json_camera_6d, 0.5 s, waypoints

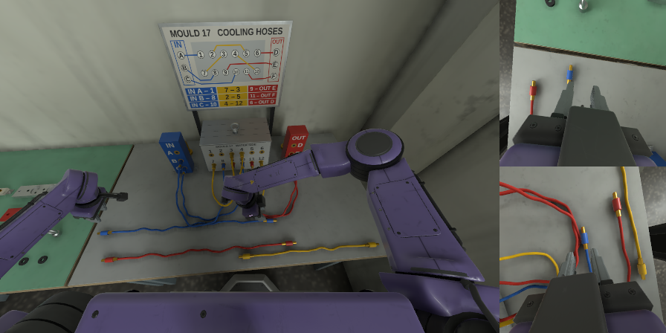R 43 178 638, 39 56 73, 3 79 -62, 31. L -545 171 601, -39 58 71, -5 -79 61, 34. Base. Head 0 52. Camera 1538, 0 -61 -79
{"right": {"position": [0.043, 0.178, 0.638], "rotation": [0.919, -0.263, -0.294, 0.027, 0.786, -0.618], "gripper": 0.031}, "left": {"position": [-0.545, 0.171, 0.601], "rotation": [-0.919, -0.205, -0.336, -0.049, -0.788, 0.614], "gripper": 0.034}, "base": [0.000, 0.000, 0.000], "head": [-0.001, 0.907]}

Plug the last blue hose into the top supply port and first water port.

{"right": {"position": [0.042, 0.179, 0.635], "rotation": [0.918, -0.263, -0.296, 0.028, 0.788, -0.615], "gripper": 0.031}, "left": {"position": [-0.547, 0.173, 0.599], "rotation": [-0.922, -0.194, -0.334, -0.057, -0.787, 0.614], "gripper": 0.034}, "base": [-0.010, 0.000, 0.048], "head": [0.002, 0.905]}
